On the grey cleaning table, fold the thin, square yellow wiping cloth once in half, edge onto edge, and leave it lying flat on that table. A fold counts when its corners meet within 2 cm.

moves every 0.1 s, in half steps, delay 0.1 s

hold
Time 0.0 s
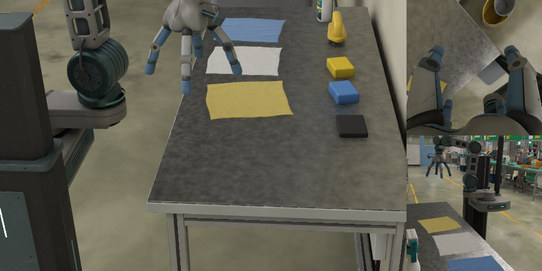C529 R488645580500600500401500513160t500407658i593500658m500593658r407500658e427588612

Ri503500499r497500499
Ri511500495r489500495
Ri518500490r482500490
Ri521500487r479500487
hold
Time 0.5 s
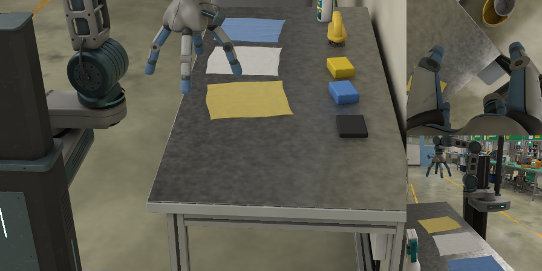C529 R488645580500600500401500513160t500407658i605500652m500593658r395500652e427588612

Ri513500491r487500491
Ri508500494r492500494
Ri507500494r493500494
Rt500501500i505500496m500499500r495500496
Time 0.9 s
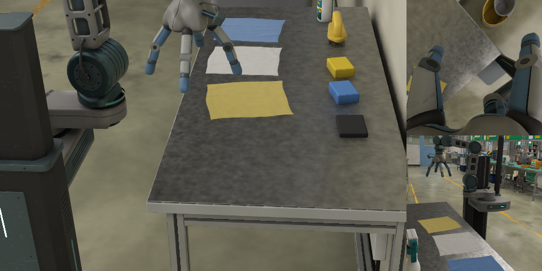C529 R488645580500600500401500513160t500407658i620500641m500593658r380500641e427588612

R502502509500502500500t500512500m500488500e480502487
R503508523500506500500e462504479
R501510533500508500500t500511500m500489500e467504492
R502510544500510500500t500510499m500490499e483504519
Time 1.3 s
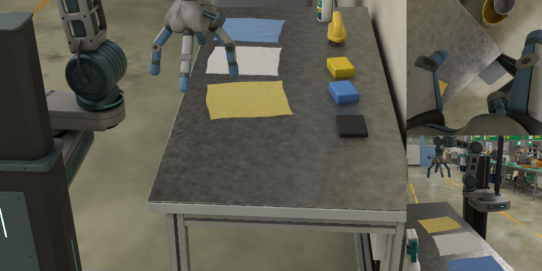C529 R488647583499600500401499516146t500418658i624500638m500583658r376500638e423589609

R507514559500510498500t500511500m500490500e494502546
R508522572500512498500t500511500m500489500e503500575
R508524574500512500500t500512500m500489500e514498593
R509524568500510500500t500511500m500489500e518496592
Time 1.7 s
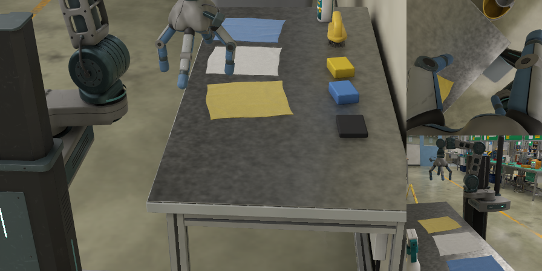C529 R490650596500600500403500524123t500430658i624500638m500572658r376500638e422589618

R507524559500508500500t500511500m500489500e518494584
R504522552500508500500t500512500m500489500e515494577
R504516544500506500500t500512500m500489500e511498560
R502510529498504500500t500512500m500489500e505502540
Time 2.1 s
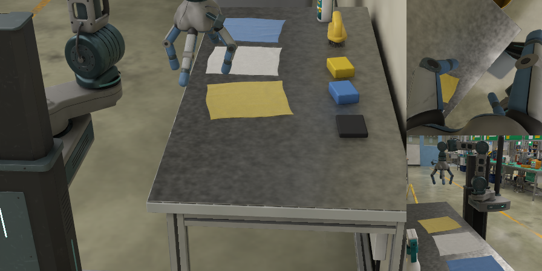C529 R491655609499600500404499529096t500444658i624500638m500559658r376500638e426588636

R503504521498504500500t500512500m500488500e505508532
R507502524t500512500m500488500e504518528
R501508521500502500500t500513500m500487500
R498510516498504500500t500513500m500487500
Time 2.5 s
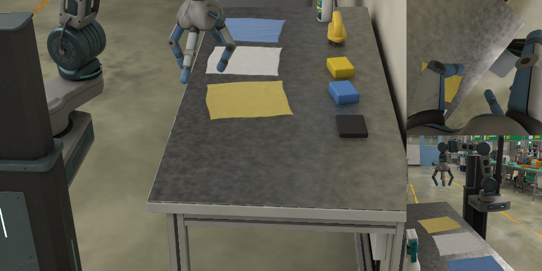C529 R492657614499600500405500531068t500459658i624500638m500546658r376500638e427590644

R500510516500504500500t500513500m500487500
R499510520t500506500m500487500
R499510520500504498500t500506500m500488500
R502512525t500507498i499500501m500491497r501500501
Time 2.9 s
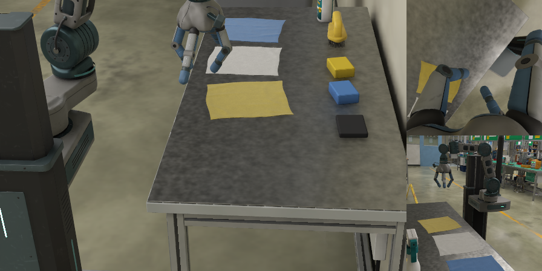C529 R492659617499600499406499533040t500472658i624500638m500531658r376500638e426591645

R506524555502508498500t500503499i499500500m500495499r501500500e495612497
R509536584502514498500t500506497i499500501m500490496r501500501e498622510
R508556610502518498500t500499501i500500499m500500501r500500499e502614527
R509564621502518498500e514582548
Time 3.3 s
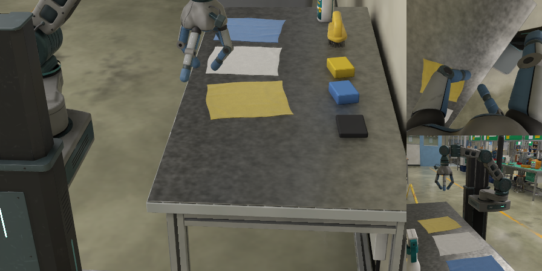C529 R494663628500600500408500540025t500478656i624500638m500522656r376500638e426603647

R514556610500516500500e522554556
R512550599500514500500e526548557
R511550597500514500500t500499500e528548558
R511554597500516500500e531548560
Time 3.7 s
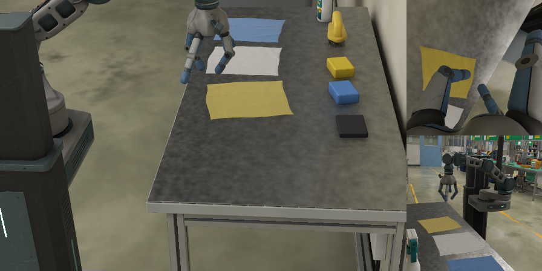C529 R497675652500600500414500551029t500476658i624500638m500524657r376500638e430618658

R512558593498516500500
R510560591500514500500
R508560582500514500500
R508560572500516500500
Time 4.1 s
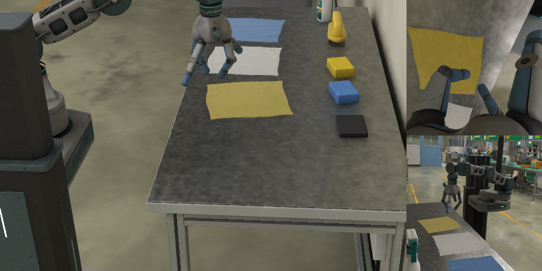C529 R499687671500600500420500560030t500475658i624500638m500524657r376500638e436630670

R508554555500516500500
R506544538502514500500
R502524519502508500500
R501508506
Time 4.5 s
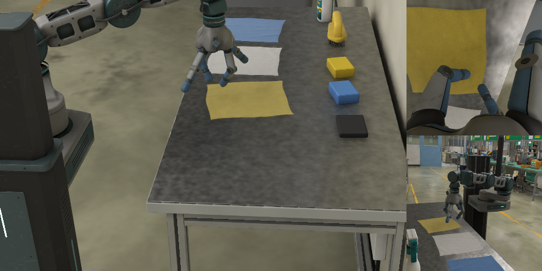C529 R500698682499600500427500569030t500475658i624500638m500524657r376500638e439641677

hold
hold
R498520502
R497538503
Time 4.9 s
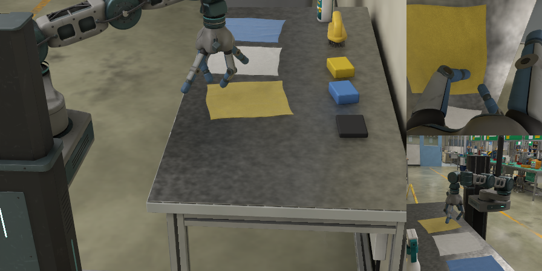C529 R500699682500600500427500569030t500475658i624500638m500524657r376500638e439642678

R499538504
R500524500
R500514500
R500510500
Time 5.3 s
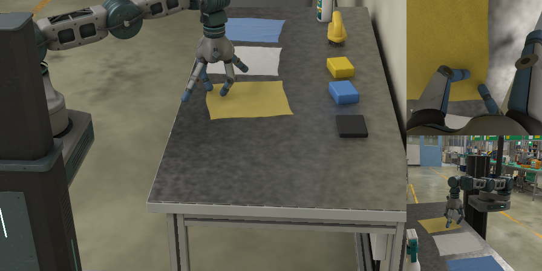C529 R500706683500600500427500569030t500475658i624500638m500524657r376500638e439649678

hold
hold
Rt500505500m500496500
hold
hold
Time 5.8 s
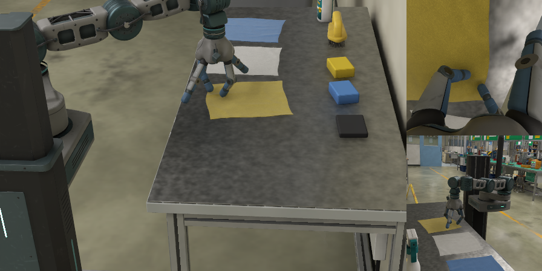C529 R500706683500600500427500569026t500478657i624500638m500523657r376500638e439650678

Rt500503500m500496500
Rt500502499m500497499
Rt500505498i497500503m500492497r503500503
Rt500509496i493500506m500487494r507500506
Ri493500506m500488494r507500506
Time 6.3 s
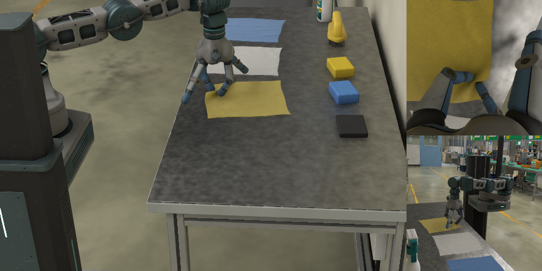C529 R500706683500600500427500569015t500483656i624500638m500517656r376500638e439650678

Ri493500506r507500506
Rt500503499i493500505m500496498r507500505
R500498500i493500505r507500505
R500486498i493500505r507500505
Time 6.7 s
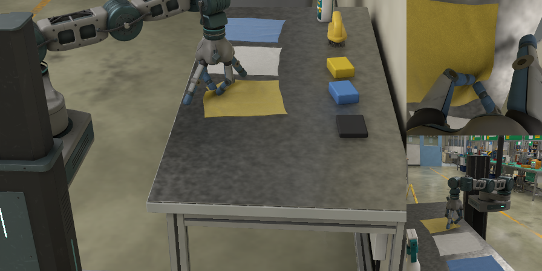C529 R500707683500600500427500569000t500490654i616500645m500508652r384500645e439650678

R506472493i493500505m500495498r507500505
R516468483500496500500i493500505r507500505
R526474477500492500500t500503499
R519486482i498500501r502500501
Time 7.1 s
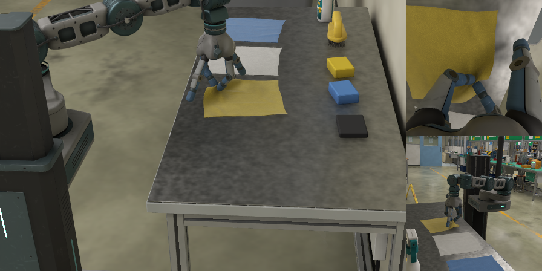C529 R502702681500600500427500568000t500490654i608500651m500508653r392500651e440646677

R508494494i502500499r498500499
Rt500504498m500495497
Ri500500499r500500499
Ri501500499r499500499
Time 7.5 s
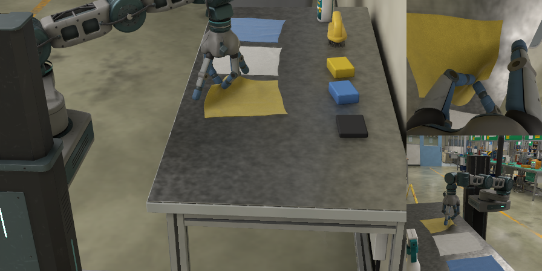C529 R504700679500600500425500566000t500490654i607500651m500508653r393500651e442644676

hold
R505498495500496500500i496500502r504500502
R523490481500484500500i495500503r505500503
R541484472500474500500e538488488
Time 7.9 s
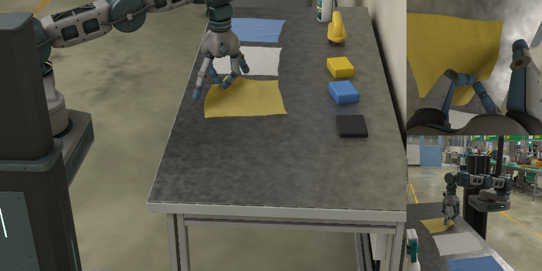C529 R504700679500600500424500565000t500490654i607500651m500508653r393500651e443643676

R557486476500466500500i496500502r504500502
R565490486500464500500
R566490497500462498500e564494498
R567492503500462498500i498500501r502500501e558494497
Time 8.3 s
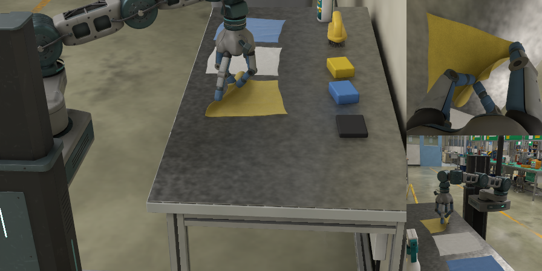C529 R515697674499600499411500546000t500490654i601500654m500508653r399500654e452640674

R566496509500464498500i497500501r503500501e550498495
R559496509502464498500e549500493
R558498513502462498500e545504492
R554502514502464500500e536504486
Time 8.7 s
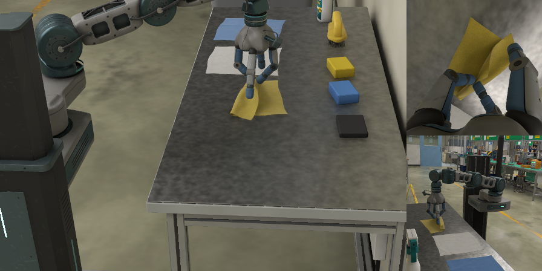C529 R529696675500600499402500520000t500490654i598500655m500508653r402500655e464639673

R544500514500468498500e529504490
R533500510500476498500
R517500506502486498500
R506500501502496498500
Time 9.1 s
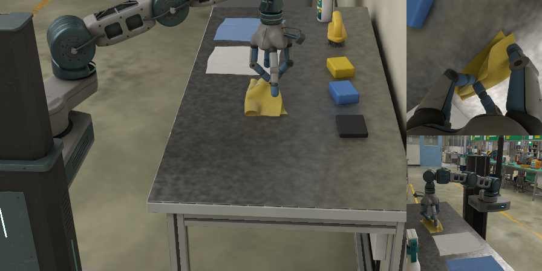C529 R539696678499600499400499497000t500490654i598500656m500508653r402500656e471639671

hold
hold
hold
hold
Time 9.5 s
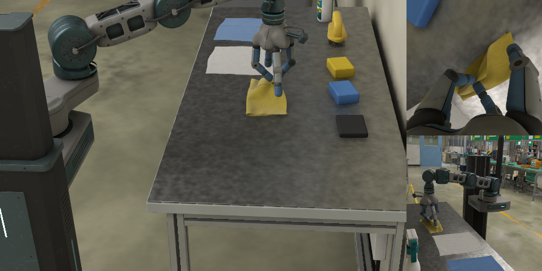C529 R540696678500600500400500495000t500490654i598500656m500508653r402500656e472640670

R502500502500486500500
R503500503500474500500
R502504502500472500500
R497508503500476500500
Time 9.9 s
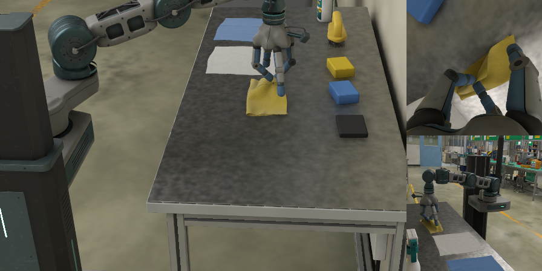C529 R540696678500600500401500486000t500490654i598500656m500508653r402500656e472640670

R495510505500478500500
R495510505500480500500
R495510505500480500500
R494510507500480500500
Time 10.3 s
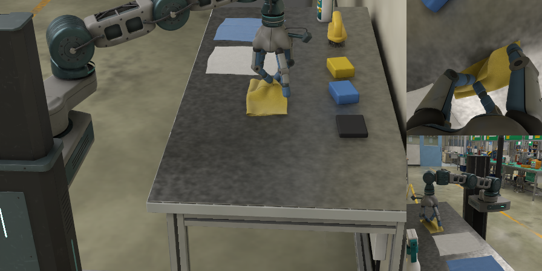C529 R539698679500600500405500469000t500490654i598500656m500508653r402500656e471642671

R492508506500478500500
R490508506500478500500
R490512506500472500500
R490514508500466500500t500503499
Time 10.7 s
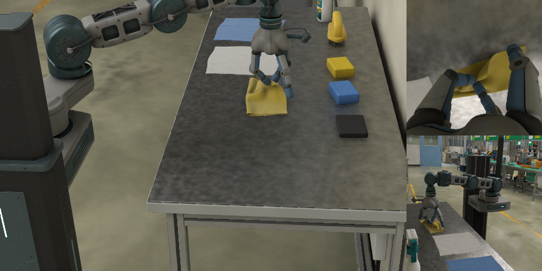C529 R538700680500600500411500455000t500490654i598500656m500508653r402500656e469644672

R492510506500472500500t500494501i507500497m500504501r493500497
R496502501500478500500t500478503i515500491m500522504r485500491
R500498500500482500500t500469503i520500488m500532505r480500488
R500494500500486498500t500476502i517500488m500532504r483500488
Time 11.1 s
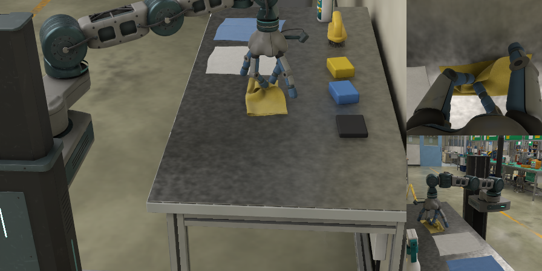C529 R536702682500600500422500437010t500484655i603500653m500513654r397500653e467645672

R493488505505488495500t500484500i515500489r485500489
R486482509508486492500t500493500
R484486509508488492500e485528511
R488494508510492492500e500516518
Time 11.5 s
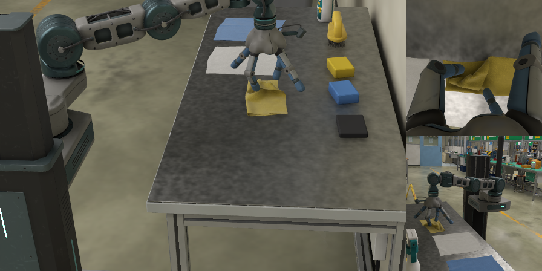C529 R535700683503600503430504429067t500457657i622500640m500543658r378500640e464649672

R490498506510492492500t500499500e520508521
R490500506508494494500e523500516
Re515496507
hold
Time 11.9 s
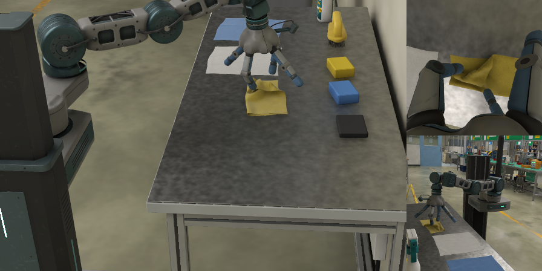C529 R533699684510599511435515426070t500456657i624500638m500544658r376500638e466652676

hold
R502502500
R503512513e521504509
R505518522498500502500e530506513
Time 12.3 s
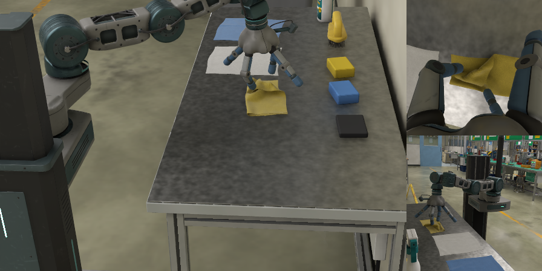C529 R533699684509599511435514425070t500455657i624500638m500544658r376500638e467652676

R505514515e521504509
R501506506
hold
hold
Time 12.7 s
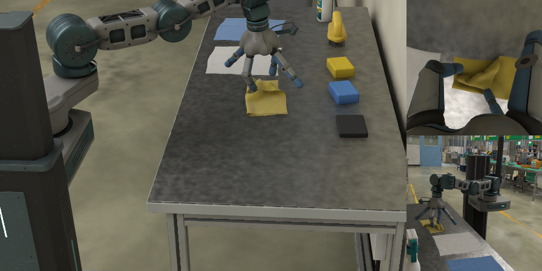C529 R533701688509599510435513425070t500455657i624500638m500544658r376500638e471652678

hold
hold
hold
Re498502500
R500500500502500498500e500504498
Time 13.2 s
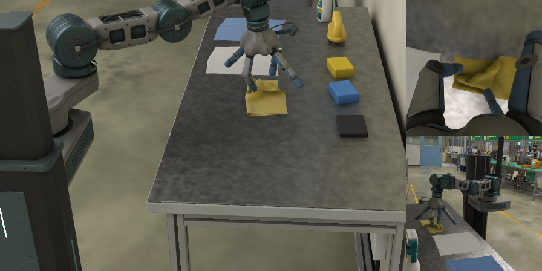C529 R533701688509599510435513425070t500455657i624500638m500544658r376500638e471652678

Re498504498
R500498498500500500500e500498498
Re500496498
R500498500e498498498
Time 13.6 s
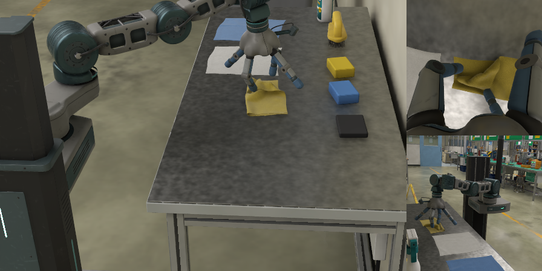C529 R533702688509599511435514425070t500455657i624500638m500544658r376500638e471653677

Re497500497
Re497500497
Re497502495
Re497502495
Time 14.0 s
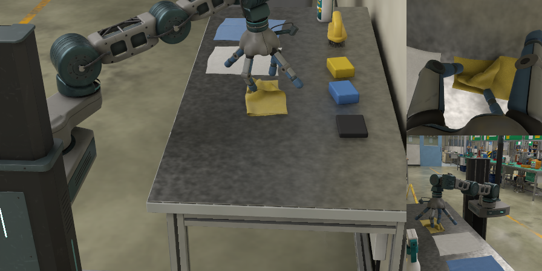C529 R533701688509599510435514425070t500455657i624500638m500544658r376500638e470653677

R500502500e499502496
Re498502498
hold
hold
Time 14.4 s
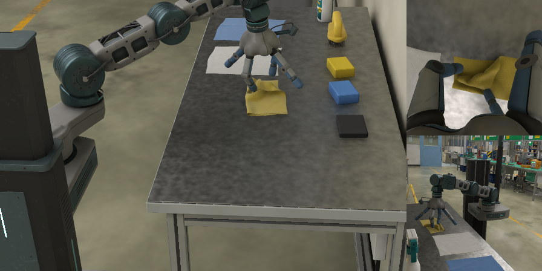C529 R533702688509599510435514425070t500455657i624500638m500544658r376500638e470654676

hold
hold
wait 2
R503506503
R506512508
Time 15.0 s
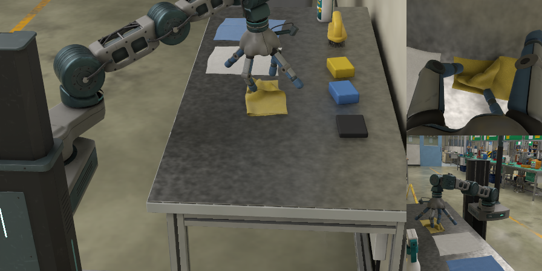C529 R533702688509599510435514425070t500455657i624500638m500544658r376500638e470654676

R514510518
R521504525
R524500528
R526500529
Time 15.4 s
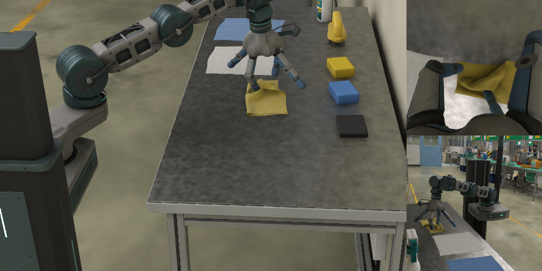C529 R536703691509599510435513425070t500455657i624500638m500544658r376500638e472655677

R526500529
R526500529
R526498529
R526498529
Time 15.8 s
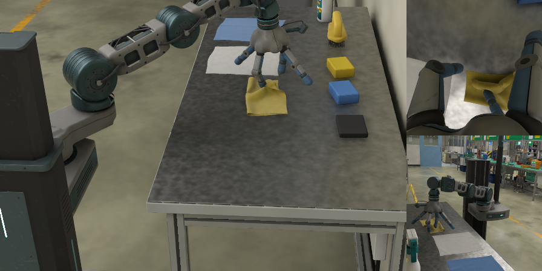C529 R542704697508599510435513425070t500455657i624500638m500544658r376500638e476656676

R528500529
R526498529
R522488521
R513482513
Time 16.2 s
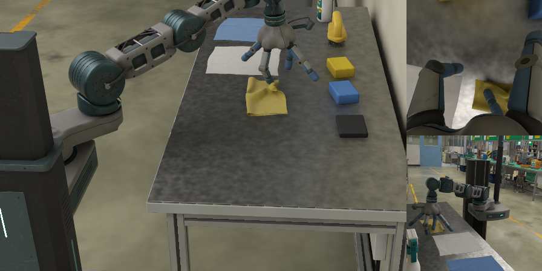C529 R547704703508599509435513425070t500455657i624500638m500544658r376500638e480658673

R507486506
hold
hold
hold
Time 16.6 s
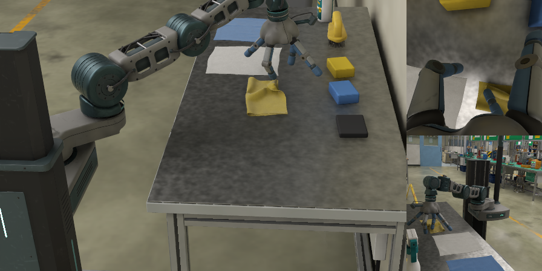C529 R549701705509599510435513425070t500455657i624500638m500544658r376500638e482660670

R500494498e500498490
Re503496488
hold
hold
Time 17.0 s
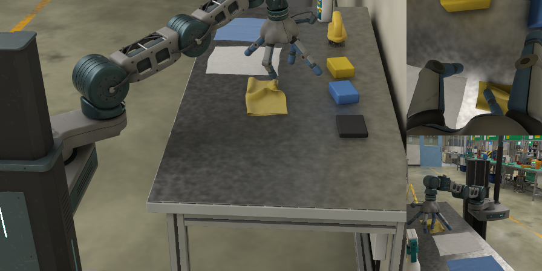C529 R549700704509599510435514425070t500455657i624500638m500544658r376500638e483660668

hold
hold
R497490493505510495500
R491482486508520492500
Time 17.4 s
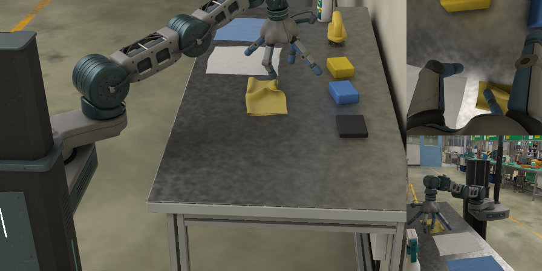C529 R549700705509599510435514425070t500455657i624500638m500544658r376500638e483660668

R485486476509526490500
R481498477508526492500
R482512479506524491500
R489516483504522491500e488528481
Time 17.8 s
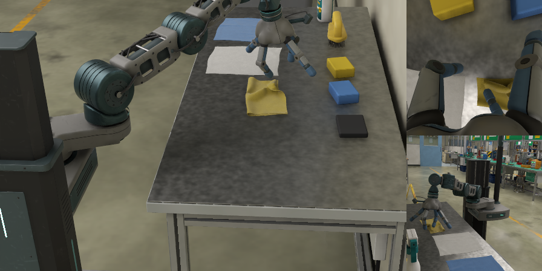C529 R546698701518597515425523439070t500455657i624500638m500544658r376500638e480658665

R500520492503516497500e495524485
R509516498500506500500e503518495
R523510507e511508507
R535502510e516506510
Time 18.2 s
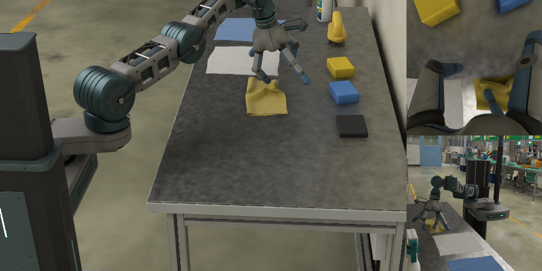C529 R546701699523596515419528448070t500455657i624500638m500544658r376500638e479663663

R543500510e520508503
R540498511e518508492
R531490509e514502491
R521480507e512496494
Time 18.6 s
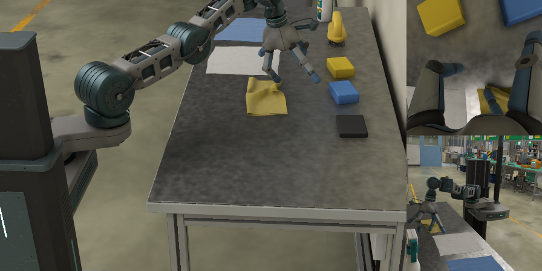C529 R554702701523596514419527448070t500455657i624500638m500544658r376500638e483663663

R513470505503500495500e504492499
R510462502506500491500
R506454499506500491500
R502456498506500493500
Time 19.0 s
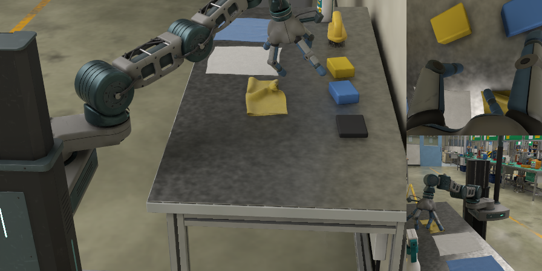C529 R557696702526595516420530448070t500455657i624500638m500544658r376500638e484661663

R500470500
hold
R500500500
hold
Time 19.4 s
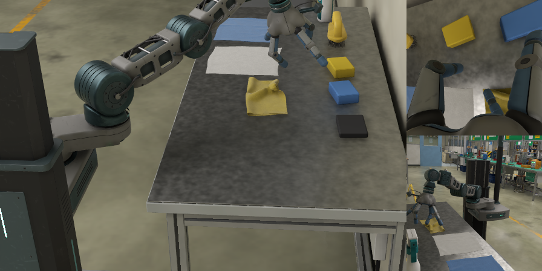C529 R558690702529594519421534449070t500455657i624500638m500544658r376500638e483658662

R497500497500502500500t500506500m500493500
R482502490496514507500t500512500m500487500
R466504478493526515500t500512500m500487500
R454510469490530518500t500505500m500498499
